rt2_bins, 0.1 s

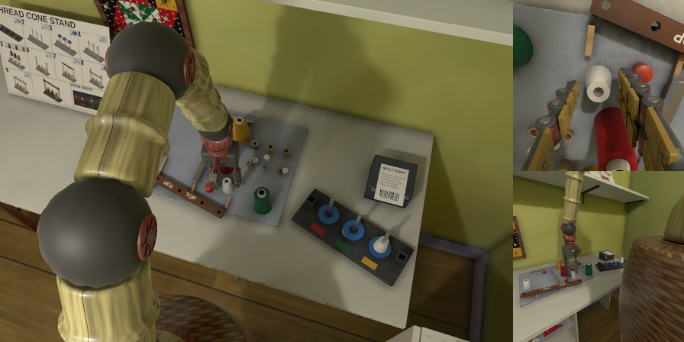R 554 -136 877, -1 1 -100, 24 97 0, 46. Base. Camera -16 -197 1931, 49 -2 -87, -13 -99 -4

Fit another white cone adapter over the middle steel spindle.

0 128 128 128 128 128 128 167 128 128 128
